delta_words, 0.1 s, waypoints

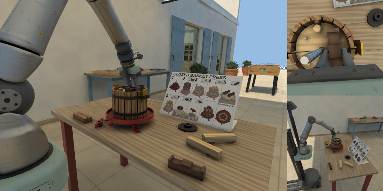R -50 160 834, 20 95 23, 76 0 -66, 38. Base. Camera 361, 0 23 97, 100 -1 0

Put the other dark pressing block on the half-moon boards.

R up 20 tipaway 0 B500500500
